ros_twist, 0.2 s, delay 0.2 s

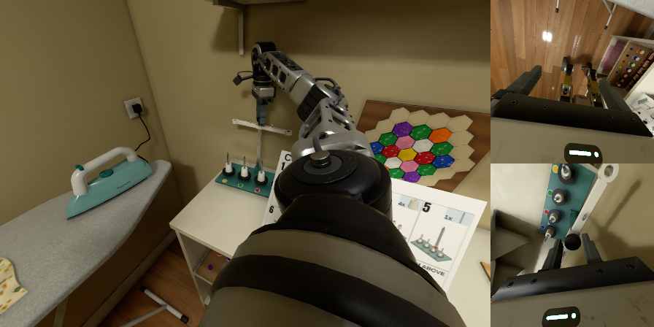R 292 -703 275, 0 0 -100, 59 -81 0, 37. L 340 146 310, 0 0 -100, 0 -100 0, 110. Base. Head -66 35. Camera 76 -80 536, 33 -74 -58, -91 -41 0

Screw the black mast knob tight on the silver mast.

right_twist: {linear: {x: 0.000, y: 0.000, z: 0.000}, angular: {x: 0.00, y: 0.00, z: 1.96}}
right_gripper: {position: 0.037}
left_twist: {linear: {x: 0.000, y: 0.000, z: 0.000}, angular: {x: 0.00, y: 0.00, z: 0.00}}
left_gripper: {position: 0.110}
cmd_vel: {linear: {x: 0.000, y: 0.000}, angular: {z: 0.00}}
head: {pan: 0.00, tilt: 0.00}
